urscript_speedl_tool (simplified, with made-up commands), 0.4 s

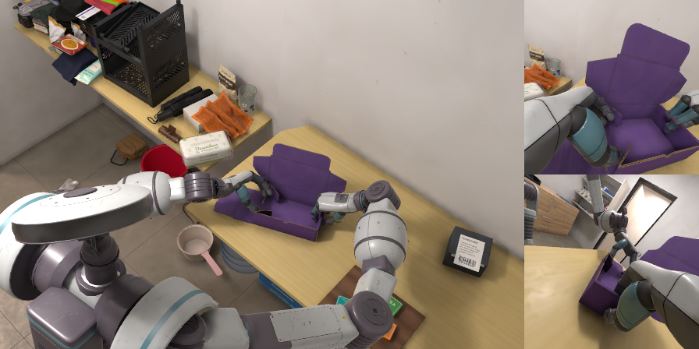R 236 1549 1085, -23 96 14, -91 -26 32, 0, tips 22 43 153, 25 69 153, 9 57 76. L 47 1536 1147, 68 70 -22, -31 0 -95, 58, tips 20 -20 153, 30 -99 155, 6 -98 154. Base. Camera 2486, 2 77 63, 100 -3 0

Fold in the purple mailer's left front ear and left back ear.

right: speedl(in_tool([0.000, 0.000, 0.000, 0.00, 0.00, 0.00]), a=5)
right: rq_move(255)
right: set_thumb([0.000, 0.000, 0.000])
right: set_index([0.000, 0.000, 0.000])
right: set_middle([0.000, 0.000, 0.000])
left: speedl(in_tool([0.024, -0.001, 0.025, 0.00, 0.00, 0.00]), a=5)
left: rq_move(129)
left: set_thumb([0.000, 0.000, 0.000])
left: set_index([0.000, 0.000, 0.000])
left: set_middle([0.000, 0.000, 0.000])
set_base([0.000, 0.000, 0.000])
